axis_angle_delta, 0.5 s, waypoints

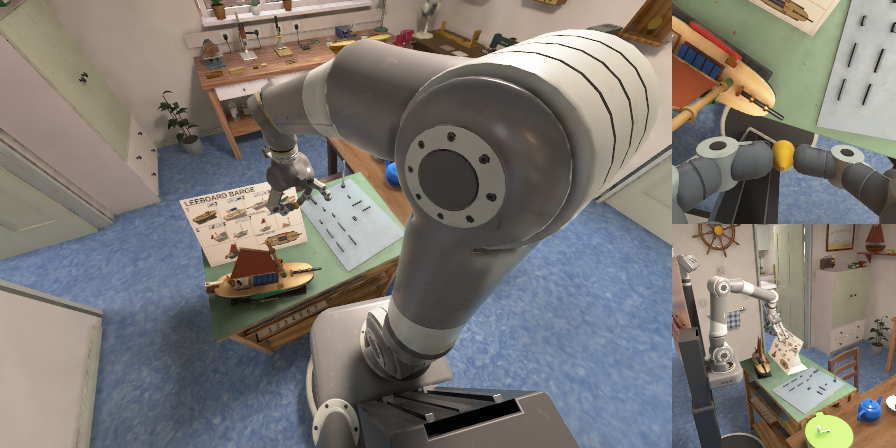R 444 173 369, -1 1 -100, 50 -86 -1, 11, tips 0 -19 157, 30 108 170, 0 15 159, -30 96 176. Camera 11 142 871, 56 -11 -82, -20 -98 0

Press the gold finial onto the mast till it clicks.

position: -7.1 8.9 -0.9; rotation: 0.05 0.56 -0.83 1.6; gripper: 0.0; thumb: 0.0 0.6 -0.3; index: 0.0 0.0 0.0; middle: 0.0 -1.0 -0.4; ring: 0.0 0.1 -0.1
